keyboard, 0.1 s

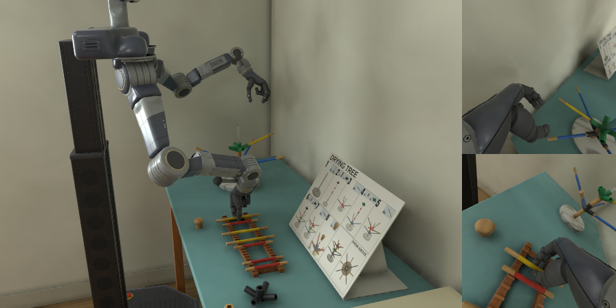R 8 688 1338, 2 99 -10, -25 10 96, 6, tips 15 36 125, 24 56 126, 6 57 126, -10 40 63, -21 39 56. L 110 369 1871, -10 92 -38, -99 -3 17, 43, tips 15 -18 125, 24 -76 125, 6 -76 125, -10 -40 66, -21 -39 60. Base. Camera 718, -1 32 95, 100 3 0

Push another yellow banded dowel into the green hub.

R> r9 x6 ring 0 0 -1 little 0 0 -1 L> x1
